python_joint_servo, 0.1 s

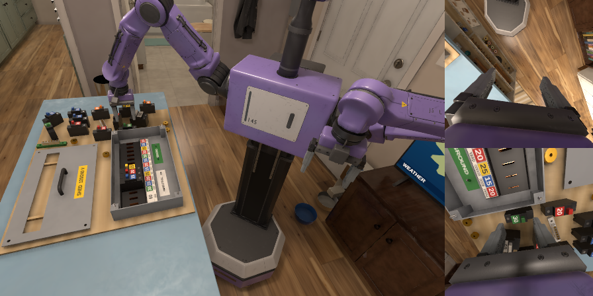R joints 155 25 -70 116 39 -41 52, 182 -609 937, 0 0 -100, 69 -73 0, 58. L joints 148 65 67 137 -14 -116 108, 300 197 1135, 0 0 -100, 0 100 0, 94. Torso joints 765. Base. Camera 806 108 1562, -70 -28 -66, -44 89 9
right.servo_j([2.701, 0.435, -1.226, 2.032, 0.676, -0.717, 0.909])
right.gripper.move(0.058)
left.servo_j([2.577, 1.141, 1.175, 2.395, -0.238, -2.028, 1.877])
left.gripper.move(0.094)
torso.move(0.765)
base.move(0.000, 0.000, 0.000)

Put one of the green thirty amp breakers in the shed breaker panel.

right.servo_j([2.666, 0.519, -1.172, 2.013, 0.671, -0.625, 0.870])
left.servo_j([2.576, 1.136, 1.176, 2.393, -0.238, -2.025, 1.877])
